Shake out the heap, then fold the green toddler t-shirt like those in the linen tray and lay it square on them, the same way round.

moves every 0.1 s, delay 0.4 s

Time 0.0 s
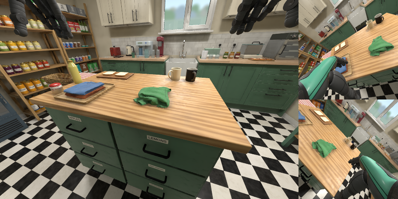C530 R553494309499600501507499600096t515488623i521606624m504606625r487607622l472604602e607497244 L439495322500600499494499400096t515512623i521394624m504394625r487393622l472396602e393503254 E504513

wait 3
R500501500e502497498 L500501500e498498498
Re503495497 Le497496497
Re504493496 L500500500e496493495
Re504493496 Le496493495
Re504491494 Le495492494
R500501500e505490494 Le495491493
R500501500e505489493 L500501500e494489492
Re505488493 Le494488492
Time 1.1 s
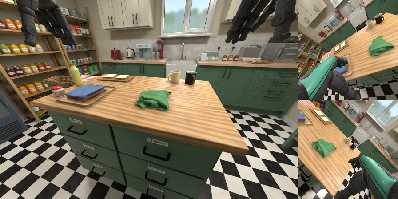C529 R553499311499600501507499600096t515488623i521606624m504606625r487607622l472604602e608499245 L439500325500600500494500400096t515512623i521394624m504394625r487393622l472396602e392506255 E504513

Re505486492 Le494487492
Re505485492 Le494486491
R500501500e505485492 Le494486491
Re505486493 Le494486491
Re505485492 Le494485491
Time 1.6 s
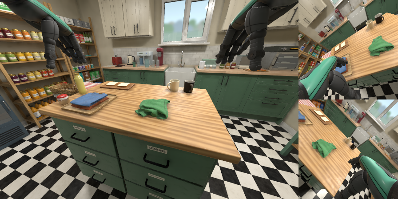C526 R554510317500600501507499600096t515488623i521606624m504606625r487607622l472604602e611504247 L439511330500600499494499400096t515512623i521394624m504394625r487393622l472396602e389511257 E504513

R500500499e505484492 Le495484491
Re504483492 Le495484491
Re504484493 Le495484491
Re503483493 Le496484492
Re503484493 Le496484492
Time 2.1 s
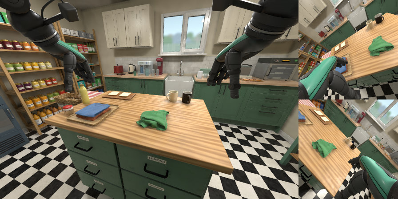C523 R554524323500600501507499600096t515488623i521606624m504606625r487607622l472604602e614510249 L440525337500600499494499400096t515512623i521394624m504394625r487393622l472396602e387517259 E504513

Re503485494 Le496485493
R500499499e503485495 Le496485493
Re503483494 L500499499e497483493
R500500499e502483494 Le497483493
Re502485495 Le497485494
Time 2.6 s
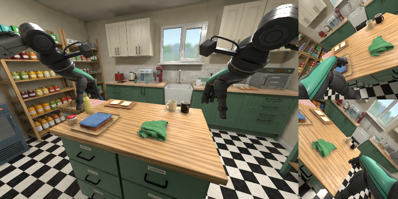C520 R555539330500600501507499600096t515488623i521606624m504606625r487607622l472604602e616516252 L440539344500600499494499400096t515512623i521394624m504394625r487393622l472396602e385524262 E504513

Re502486497 Le498486495
R500499500e502485497 L500499501e498485495
Re502484496 L500499500e498484495
R500499499e502485497 Le498484495
Re502485497 Le498485496
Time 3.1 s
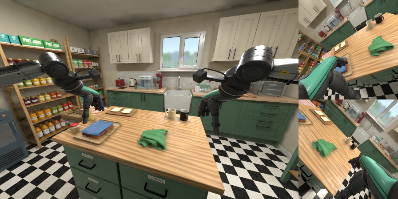C517 R555550334500600501508499600096t515488623i521606624m504606625r487607622l472604602e617520254 L441551348500600499494499400096t515512623i521394624m504394625r487393622l472396602e384528263 E504513

Re501487498 L500499500e498487497
Re501490498 Le499490498
R500500500e501494499 Le499493498
R500499500e501495499
Re501496499 L500498500
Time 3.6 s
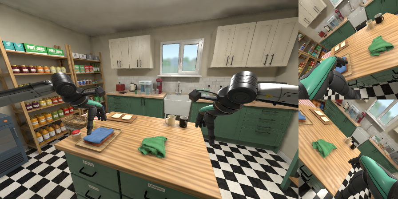C516 R555561337500600501507499600096t515488623i521606624m504606625r487607622l472604602e618523256 L441562351500600499494499400096t515512623i521394624m504394625r487393622l472396602e384531265 E504513

hold
hold
hold
L500499500
hold
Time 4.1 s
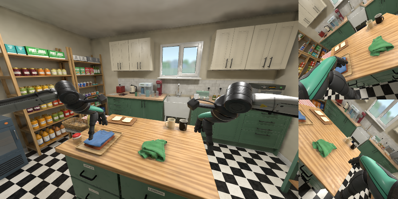C515 R555564338500600501508499600096t515488623i521606624m504606625r487607622l472604602e618524257 L441565352500600500494500400096t515512623i521394624m504394625r487393622l472396602e384531265 E504513

hold
B501501499
B505504497
B511510492
B518516487
B525522482
B531527478
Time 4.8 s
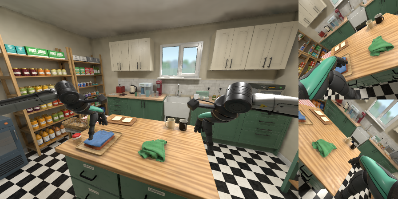C515 R555564338500600501508499600096t515488623i521606624m504606625r487607622l472604602e618524257 L441564352500600500494500400096t515512623i521394624m504394625r487393622l472396602e383531265 E504513

B536532474
B540534471
B542536470
B543537469
B543537469
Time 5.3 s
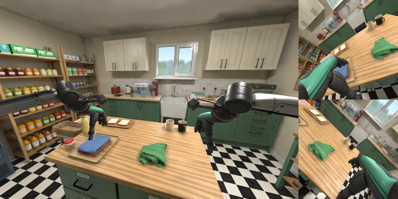C515 R555564338500600501508499600096t515488623i521606624m504606625r487607622l472604602e618524257 L441565352500600500494500400096t515512623i521394624m504394625r487393622l472396602e384531265 E504513

B541535471
B537532474
B532528477
B527523480
R502499497500500501500 B520518485
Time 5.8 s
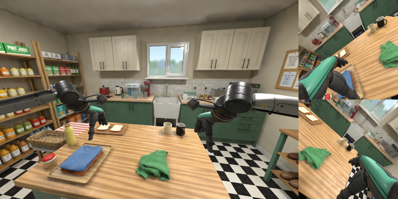C515 R555564338500600501508499600096t515488623i521606624m504606625r487607622l472604602e619524256 L441565352500600499494499400096t515512623i521394624m504394625r487393622l472396602e384531264 E504513

B513512491
B506505496
hold
hold
hold
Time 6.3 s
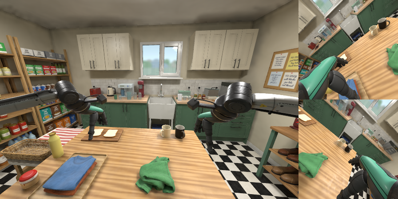C516 R555564338499600500508500600096t515488623i521606624m504606625r487607622l472604602e619524256 L441565352500600499494499400096t515512623i521394624m504394625r487393622l472396602e384531264 E504513

hold
hold
hold
hold
hold
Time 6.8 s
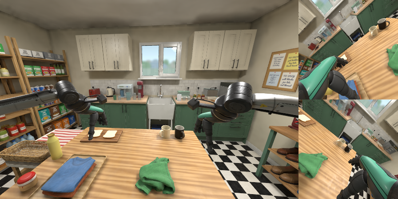C515 R555564338499600500508500600096t515488623i521606624m504606625r487607622l472604602e618524257 L441565352500600500494500400096t515512623i521394624m504394625r487393622l472396602e383531265 E504513

E500502
E503519
E507548
E511580
E514599
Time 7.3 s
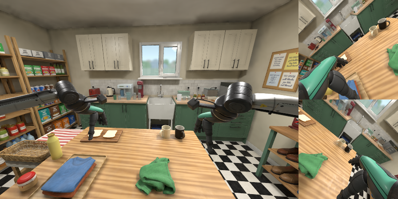C515 R555564338499600500508500600096t515488623i521606624m504606625r487607622l472604602e618524257 L441565352500600500494500400096t515512623i521394624m504394625r487393622l472396602e383531265 E504513

E514599
E511576
hold
hold
hold
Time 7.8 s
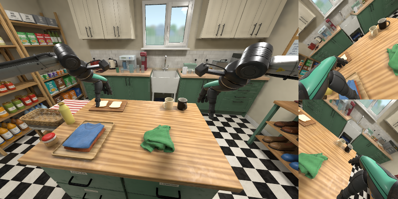C539 R561554336499600500513500599096t515488623i521606624m504606625r487607622l472604602e620514252 L448555357500600499489500401096t515512623i521394624m504394625r487393622l472396602e386521273 E508537

hold
hold
hold
hold
R497507505500499500500t500505501i500495501m500494500r500495500l500496502 L505507498500502500500t500495501i500505501m500506500r500506500l500504502
R495514511t500511501i500489501m500489500r500489500l500492504 L511515496500504500500t500489501i500511501m500511500r500511500l500508504
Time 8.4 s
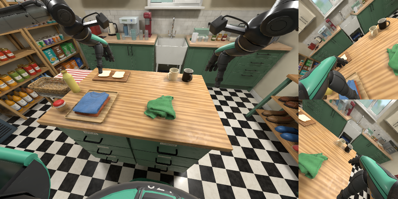C545 R563552336499600500515500599096t515488623i521606624m504606625r487607622l472604602e620512251 L450553358500600499487500401096t515512623i521394624m504394625r487393622l472396602e387519275 E509543

R493522517500498500500t500511501i500488501m500488500r500488500l500492504 L516523494500505500500t500489501i500512501m500512500r500512500l500508504
R491525520500497500500t500512500i500488500m500488500r500488500 L519527494500506500500t500488500i500512500m500512500r500512500
R489530524500497500500t500512500i500489500m500488500r500488500l501494503 L523532493500507500500t500488500i500511500m500512500r500512500l501506503
R488533526500497500500t500512500i500489500m500488500r500488500l501490503 L526535491500508500500t500488500i500511500m500512500r500512500l501510503
R487536528500497500500t500513500i500489500m500488500r500488500l500486502 L528539490500509499500t500487500i500511500m500512500r500512500l500514502
R486538530501496500500t500504500i500499500m500499500r500495500l500491501 L529541490500510499500t500489500i500511500m500512500r500512500l500514501e507505511
R485540531501496500500t501515498i500494499m500497499r500495500l500494500e481510528 L530543489500510500500t500499500i500501500m500501500r500505500l500508500e509504513
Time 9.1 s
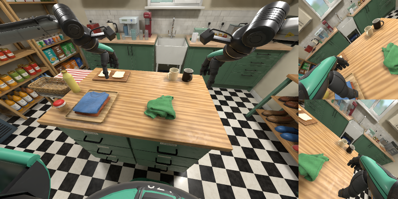C545 R560561343500600500511500599073t515502624i521590626m504591625r488592622l472596607e617514259 L457563356500600499479499402073t515498624i521410626m504409625r488409622l472404607e388521278 E509543

R485541532501496500500t500501500i500497500m500496500l500499500 L531543489500510500500t500493499i500505499m500502499r500505500l500506500e513505517
R485540532501496500500t500502500i500497500m500498500l500497500 L531543489500510499500t500501500i500503500m500503500r500502500l500501500e513508517
R486540531500497500500t501513498i500491499m500494499 L530542489500510499500t500496500i500505500r500503500l500502500
R487537530501497501500t500502500i500498500m500499500 L529539490501509499500t500499500i500501500m500500501r500501500
R487534528501497501500t500496500i500501500 L527537490501509500500t501484497i500507498m500502499
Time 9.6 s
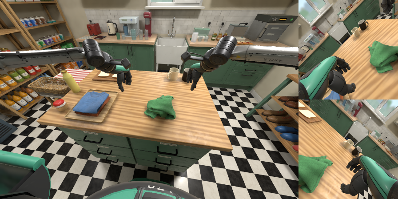C545 R553580358500600499505501600045t515519624i521578625m504580625r488578622l473581609e607519273 L472583351499600499463499407046t515484624i521423626m504423625r488424622l473422609e392524285 E509543

R489531525501497500500t499491501 L524534491500508500500t500499500i500501500m500501500l500501500
R490527523501497500500 L521530492500507499500t500494499i500504500m500504499
R492523519501498500500 L517524494500505499500t499506501i500497501m500501500e514508511
R493518514501499500500 L514519495500504499500
R496509508501499500500 L509510497
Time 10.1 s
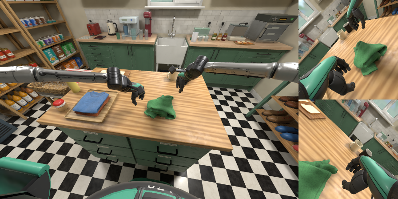C545 R546599374500600499499501600040t515520624i521575625m504576625r488577622l472579609e595529284 L486604346499600500448499414031t516474623i521430624m504426625r488427622l473424609e401530294 E509543

R498504503 L503504498501501500500
hold
hold
hold
R501499500
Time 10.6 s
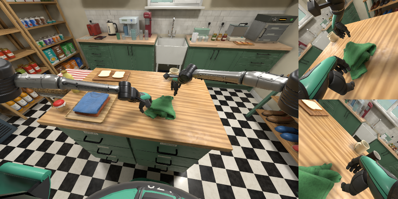C545 R542609381500600499495501600044t515518624i521576625m504576625r488577622l472579609e588535288 L494614344500600499442500418035t515478624i521428625m504428625r488427622l473425609e405533297 E509543

hold
R501498500 L499499501
hold
hold
R500500500
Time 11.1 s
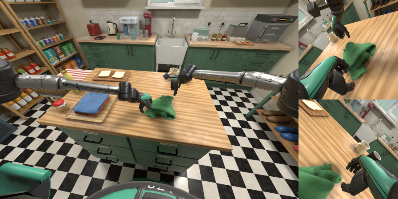C545 R542609381500600500496500600044t515518624i521576625m504576625r488577622l472579609e588535288 L494614344500600500442500419035t515478624i521428625m504428625r488427622l473425609e405533297 E509543

hold
R500504500 L501503500
R499511500 L501507500
R498520500 L501512501
R498526500 L501515501
R498526500501500500500 L502517501
R498523500 L502515502
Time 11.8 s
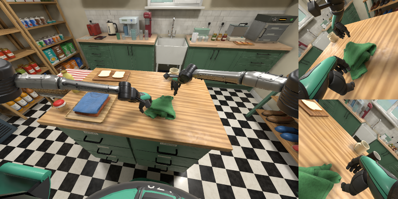C545 R542610381500600500495500600044t515518624i521576625m504576625r488577622l472579609e588536289 L494615345500600500442500419035t515478624i521428625m504428625r488427622l473425609e405534298 E509543

R498516500 L501510501
L500504500500500500500
hold
hold
hold
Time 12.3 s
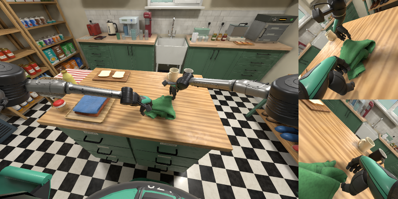C545 R541622381500600500495500600044t515518624i521576625m504576625r488577622l472579609e585542290 L494622345500600500442500419035t515478624i521428625m504428625r488427622l473425609e407538299 E509543

hold
R500500500
hold
R499501499
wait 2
R500499500
hold
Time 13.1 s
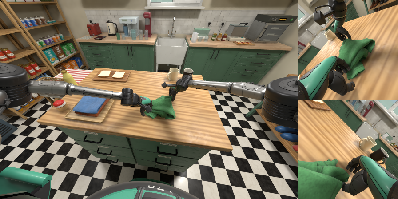C545 R541623382500600500496500600044t515518624i521576625m504576625r488577622l472579609e584542290 L494623345500600500442500419035t515478624i521428625m504428625r488427622l473425609e407538299 E509543

R500500500 L500501500
R500502500 L500502500
R500503500 L500503500
R500503500 L500502500
R500503500 L500502500
L500502500
R501502500 L500503500
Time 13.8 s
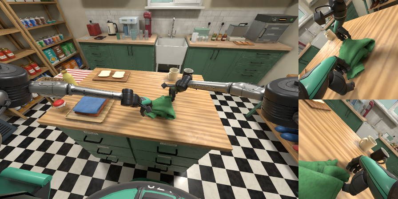C545 R541624382500600500495500600044t515518624i521576625m504576625r488577622l472579609e584543290 L494624345500600500442500419035t515478624i521428625m504428625r488427622l473425609e408539299 E509543

R501502500 L500503500
R500503500 L500503500
R500503500 L500503500
R500503499 L500503499
R500503499 L500503499
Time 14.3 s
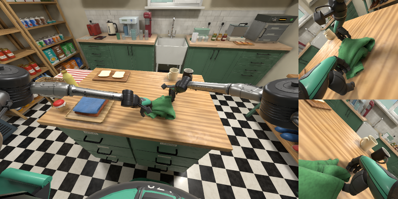C545 R541625382500600500495500600044t515518624i521576625m504576625r488577622l472579609e584544290 L494625345500600500442500419035t515478624i521428625m504428625r488427622l473425609e408540299 E509543

R500503499 L500503500
hold
L500502501m500499501
R500504500 L500503500
hold
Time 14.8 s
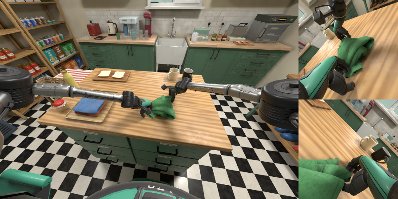C545 R541626382500600501495499600044t515518624i521576625m504577625r488577622l472579609e583544290 L494627346500600500442500419035t515478624i521428625m504428625r488427622l473425609e408541300 E509543

hold
L500501500499500500500
Rm500500501 Lt500498500i500502500m500503500r500503500l500502500
Ri500501501 Lt500496500i500504500m500505500r500505500l500504500
Li500504500m500506499r500505500l500504500
Lt500497500i500505500m500506499r500505500l500505500
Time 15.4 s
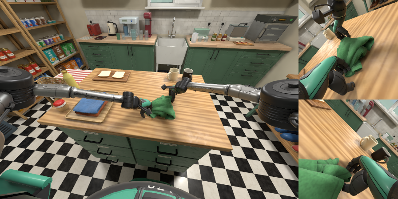C545 R541626382500600501496499600044t515517624i521576625m504576625r488577622l472579609e583544290 L494627346500600501442500419036t515479624i521428625m504428626r488427622l473425609e408541300 E509543

R500504499 Lt500497500i500505500m500505500r500505500l500505500
Rm500501500 Lt500497500i500505500m500504500r500505500l500505500
Lt500497500i500505500m500504500r500505500l500505500
Ri500502500 Lt500497500i500505500m500505500r500505500l500506500
Rm500501500 Lt500497500i500506500r500505500l500506500
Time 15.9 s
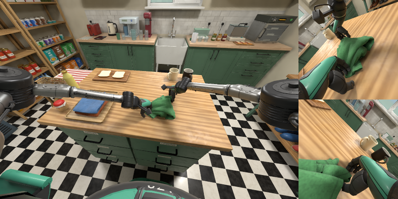C545 R541626382500600501495499600043t515517624i521575626m504576626r488577622l472579609e583544290 L494627346500600500442500419025t515474624i521433625m504435625r488434622l472431609e408541300 E509543

Lt500496500i500506500m500504500r500505500l500506500
Ri500503500 Lt500496500i500506500m500505500r500505500l500506500
Lt500496500i500507499m500505500r500505500l500506500
Lt500496500i500507499m500505500r500505500l500506500
L500502501t500496500i500506499m500505500r500505500l500506500
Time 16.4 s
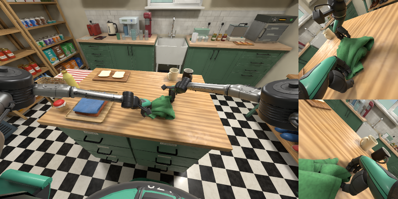C545 R541626382500600501495499600044t515517624i521576625m504576625r488577622l472579609e583544290 L494627346500600500442500419014t515470624i521440626m504442625r488442622l472440609e408541300 E509543

L500502501t500496500i500505500m500505500r500506500l501505500
L500502500t500496500i500505500m500505500
L500503500t500495500i500505499m500504500
Lt500494500
Ri501503500 Lt500497499i500502499m500501499
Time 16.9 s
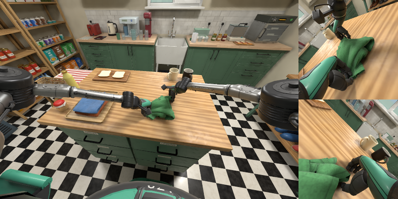C545 R541626382500600501495499600044t515518624i521576625m504576625r488577622l472579609e583544290 L494627346500600500442500419001t515464624i521448625m504449625r488449622l472449610e408541300 E509543

Rt500499501 Lt501484495i499509497m500504498
Lt503471488i498516493m501508496
Rm500501501 Lt504463482i497520490m501510495
Ri499499500
Ri499498500
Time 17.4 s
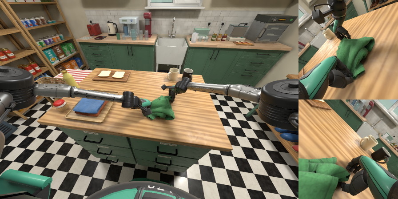C545 R541626382500600501495499600044t515518624i521577625m504577625r488577622l472579609e583544290 L494627346500600500442500419000t515464625i521451625m504452625r488453622l473451610e408541300 E509543

Rt500498500
hold
Ri500499500
hold
L500503500
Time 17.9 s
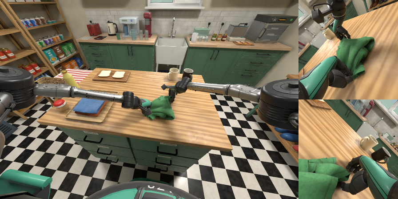C545 R541626382500600501496499600044t515518625i521577625m504576625r488577622l472579609e583544290 L494627346500600500442500419000t514459624i522450626m505454625r488453622l473451610e409541300 E509543

Rt500498499
hold
R500504499
Rt500501500
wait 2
L500502500
hold
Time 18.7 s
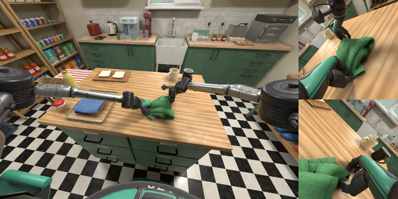C545 R541626382500600501495499600044t515517624i521576625m504576625r488577622l472579609e583544290 L494627346500600500442500419000t514459624i522450626m505454625r488453622l473451610e408541300 E509543

hold
R499502499t500505500i500495500m500495500r500495500l500496500
R498500499498501500500
R497499499i500495500r500495500l500496500
R497498499498500501500t500503500i500495500m500495500r500495500l500495500
R498497499t500503500m500495500r500495500
Rt500503500i500495500m500495500r500495500l500495500
Rt500503500i500495500m500495500r500495500l500495500
Rt500504500i500495500m500495500r500495500l500495500
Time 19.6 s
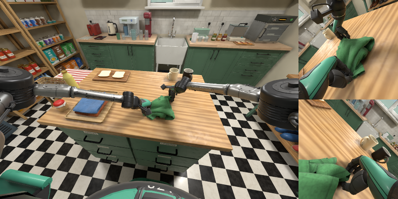C545 R540625381500600499496501600034t515522624i521570625m504571625r488571622l472574609e583544290 L494627346500600500442500419000t514459624i522450626m505454625r488453622l473451610e408541299 E509543

Rt500504500i500495500m500495500r500495500l500495500
Rt500504500i500495500m500495500r500495500l500494500
Rt500504500i500495500m500495500r500495500l500494500
Rt500504500i500495500m500495500r500495500l500494500
Rt500504500i500495500m500495500r500494500l500494500
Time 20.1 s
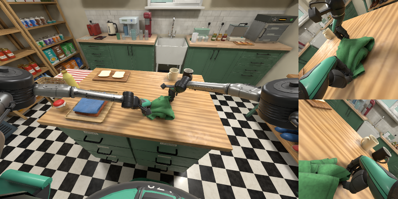C545 R540625381499600499496501600022t515526624i521563625m504564625r488564622l472567609e583544290 L494627346500600500442500419000t514459624i522450626m505454625r488453622l473451610e408541300 E509543

Rt500504500i500495500m500495500r500494500l501494500
Rt500504500i500495500m500495500r500494500l501494500
Rt500504500i500494500m500494500r500494500l500494500
Rt500505500i500494499m500494500r500494500l500494500
Rt499505500i500494499m500494500
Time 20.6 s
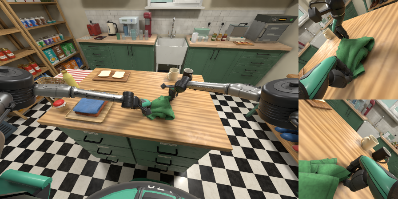C545 R540625381499600499496501600008t515533624i521555626m504555626r488554622l472556610e583544290 L494627346500600500442500419000t514459624i522450626m505454625r488453622l473451610e408541300 E509543

Rt499505500
Rt500505500
Rt500506500
Rt500508499
hold
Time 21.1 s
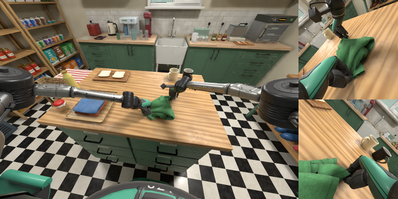C545 R540625381499600499496501600000t515538625i521548625m504547626r488547622l472549610e583544290 L494627346500600500442500419000t514459624i522450626m505454625r488453622l473451610e408541300 E509543

R501495499t502516494i499492497m500496497 L499498500
R502490498t503528487i498486493m501493495 L498492499
R504484497t505536481i497481491m501490494 L497485499
R505481495501500499500m501491495 L497480499
R506477494 L496477499
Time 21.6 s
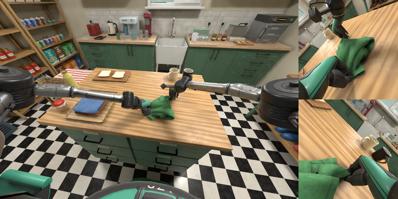C545 R540625381499600499496501600000t514539626i521548625m504547626r488547622l472548610e583543290 L494627346500600500442500419000t514459624i522450626m505454625r488453622l473451610e408541299 E509543

R506476494 L496476499
R505476495 L496477499
R504479495 L497479500500500501500
R504482496 L497483500
R503486496 L497487499e496492497
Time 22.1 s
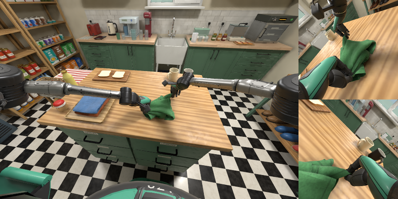C545 R542616379500600500496500600000t515544624i522549625m507547626r488547622l472548610e589537288 L493619345500600500442500419000t514459624i523450626m505454625r488453622l473451610e404536297 E509543

R502492498 L499492499e499492499
R501497499 Le500496500
hold
L500500500
hold
